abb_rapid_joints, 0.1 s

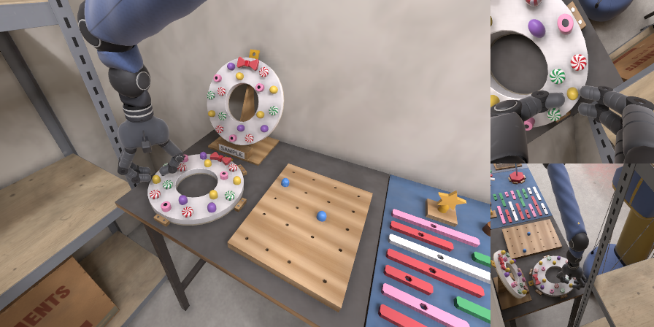R joints 95 -9 -113 81 -64 9 46, 687 292 844, -3 4 -100, -71 70 5, 22, tips 0 -23 158, 15 21 159, -15 21 159. Torso joints 729. Base. Camera 366 -138 1263, 70 34 -62, 43 -90 -1
MoveAbsJ [94.7,-8.9,-113.5,81.2,-64.3,9.4,45.9], vmax, fine, tool0;
g_MoveTo 21.7;
Set_thumb [0.0,-23.3,157.9];
Set_index [15.2,20.9,159.3];
Set_middle [-15.2,20.9,159.2];
Set_torso [729.2];
Set_base [0.0,0.0,0.0];

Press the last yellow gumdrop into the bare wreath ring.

MoveAbsJ [96.0,-7.8,-112.4,82.8,-65.3,10.1,46.3], vmax, fine, tool0;
g_MoveTo 40.8;
Set_thumb [0.0,-35.3,159.9];
Set_index [15.2,32.9,160.3];
Set_middle [-15.2,32.9,160.2];
Set_base [-0.1,0.0,0.0];
